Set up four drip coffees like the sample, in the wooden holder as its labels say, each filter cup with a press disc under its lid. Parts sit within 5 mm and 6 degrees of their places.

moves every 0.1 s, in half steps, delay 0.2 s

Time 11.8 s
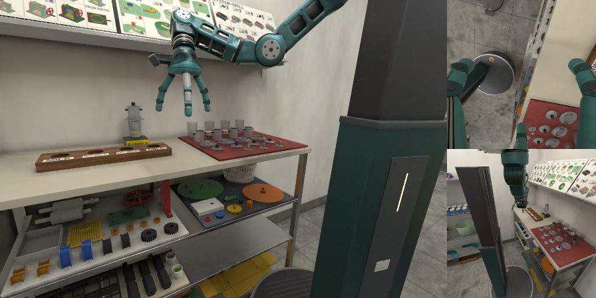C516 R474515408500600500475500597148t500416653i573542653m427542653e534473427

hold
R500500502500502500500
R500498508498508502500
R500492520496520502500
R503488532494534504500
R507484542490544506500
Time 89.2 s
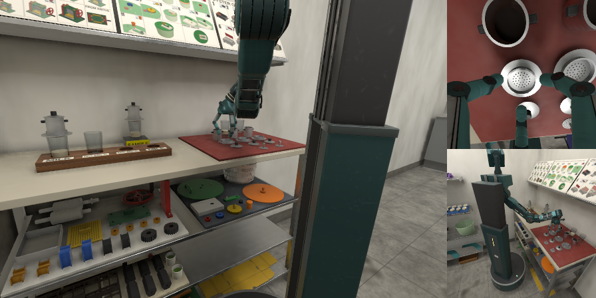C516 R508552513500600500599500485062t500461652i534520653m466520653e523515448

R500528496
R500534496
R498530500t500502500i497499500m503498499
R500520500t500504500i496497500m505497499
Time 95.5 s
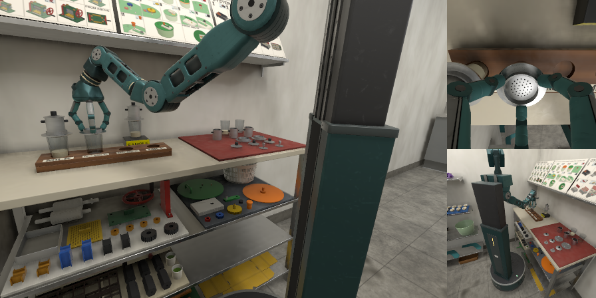C516 R385538442500600500600500502056t500463652i532518652m469518652e456508414

Rt500498500i503502500m496502500
R500496500i503502500
R500482500m497502500
R504464500t500503501i497498501m503498501
R516452498500502500500t500509501i491495501m509495501
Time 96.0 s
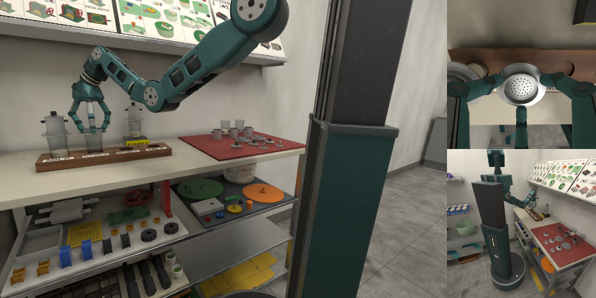C516 R386537442500600500600500502063t500460652i535520652m466520652e456508414

R530456497500504500500t500511500i490494500
R544474495500508500500t500512500i489494500m510494500
R552494493498510500500t500512500i489494500m511494500
R554506495498510500500t500501499i498499499m502499499
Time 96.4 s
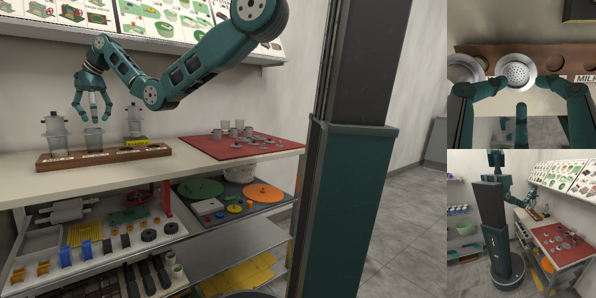C516 R390528441500600501600500500045t500470652i527516653m473516653e456507415

R558512495500510498500t500505498i493496497m507496497
R566516493500510498500t500504500i497498500m503498500
R566516493500510498500t500503501
R556518495500510498500t500502501i498499501m502499501
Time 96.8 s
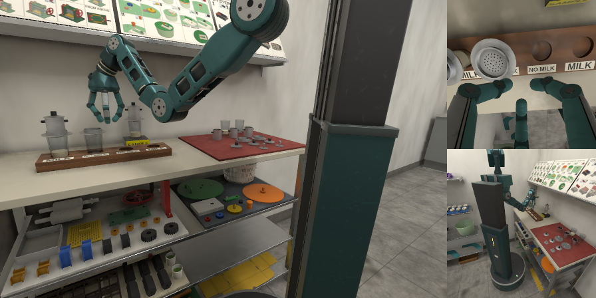C516 R402530440499600500600501492028t500477651i519511651m481511651e462515414

R542520495500508498500t500502499i497498499m503498499
R526524498t500501500i499500500m501499500
R514524500t500502499i497498499m503498499
R504514500t500506498i493496497m507496497
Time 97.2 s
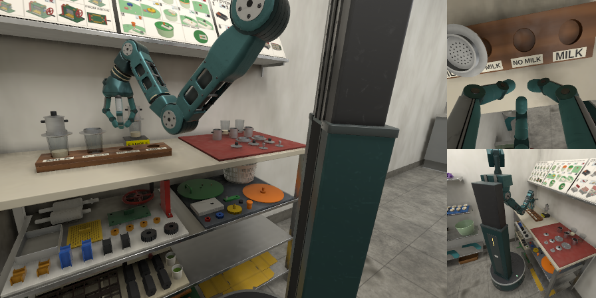C516 R413534439499600500599501486021t500481652i516509652m484509652e470523412

R500504500500502500500t500500501i500500501m500500501
Rm498501501
hold
Rt500499500 B499500501
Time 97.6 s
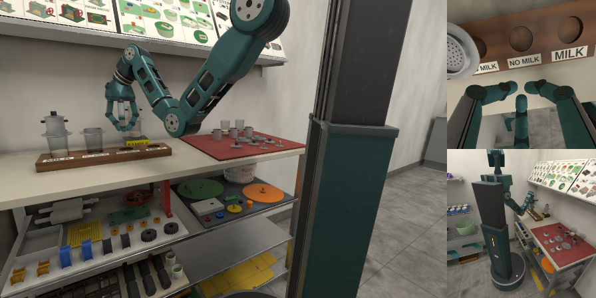C516 R415536439500600500599500485015t500483652i513508651m487508651e472525411

B495500509
B489500522
R502498496 B482499536
B476499547
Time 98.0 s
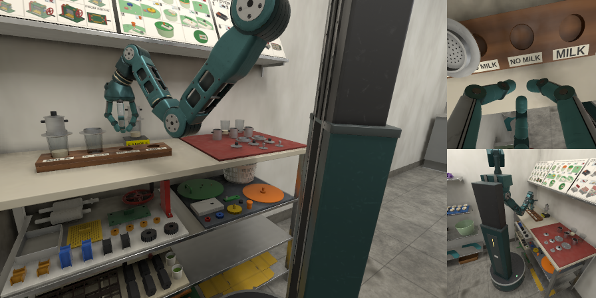C516 R414537437500600500599500487020t500481652i516509653m484509652e472525410

R504498496500498500500 B470499556
B466498564
R502498500 B463498572
B462497575
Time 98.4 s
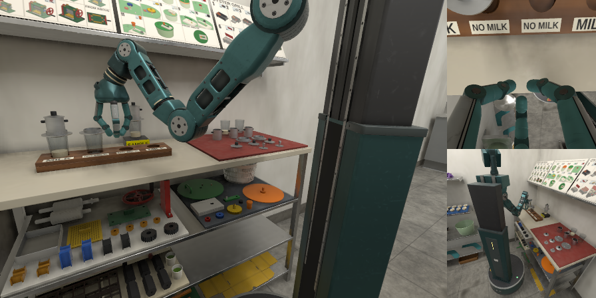C516 R418536415500600500600500502020t500481652i516509653m484509652e478525400

B460497576
R500500500 B461497574
B463497571
B465498567
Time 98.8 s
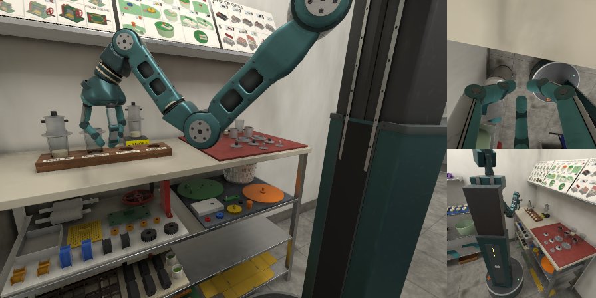C516 R429536385500600500597500525020t500481652i516509653m484509652e491525383

B468498558
B474498550
B479499540
B486499526
